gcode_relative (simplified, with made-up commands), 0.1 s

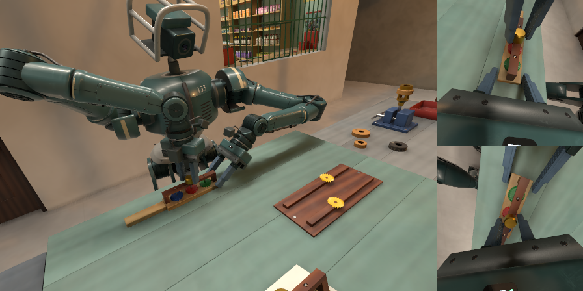R 341 -88 61, 1 0 -100, 78 62 1, 32. L 332 -11 21, 10 -79 -61, -99 -13 0, 53. Base. Camera 833 -189 415, -82 33 -47, 42 90 -10

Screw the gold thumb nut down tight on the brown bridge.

T1 G91 G1 X0.0 Y0.0 Z0.0 A0.0 B0.0 C0.0 S40.0
T2 G91 G1 X0.0 Y0.0 Z0.0 A0.0 B0.0 C0.0 S62.4
